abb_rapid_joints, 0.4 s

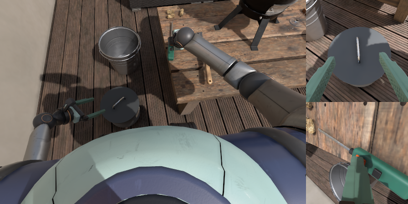R joints 41 23 -51 73 17 -56 -45, 627 -182 438, 65 -1 -76, -76 1 -65, 0. L joints -16 22 4 94 68 -57 108, 371 235 342, 45 -57 -68, -78 -62 0, 80. Torso joints 11. Camera 92 -7 1005, 36 -5 -93, -14 -99 0
T_ROB_R: MoveAbsJ [40.5,22.8,-51.4,72.8,16.8,-56.5,-45.3], vmax, fine, tool0;
T_ROB_R: g_MoveTo 0.0;
T_ROB_L: MoveAbsJ [-16.2,22.1,4.4,93.7,67.8,-56.7,107.7], vmax, fine, tool0;
T_ROB_L: g_MoveTo 79.5;
Set_torso [10.9];

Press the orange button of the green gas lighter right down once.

T_ROB_R: MoveAbsJ [41.7,23.2,-51.3,73.9,19.7,-59.8,-46.7], vmax, fine, tool0;
T_ROB_R: g_MoveTo 0.5;
T_ROB_L: MoveAbsJ [-16.3,22.2,4.4,94.1,67.7,-56.9,108.2], vmax, fine, tool0;
Set_torso [9.3];
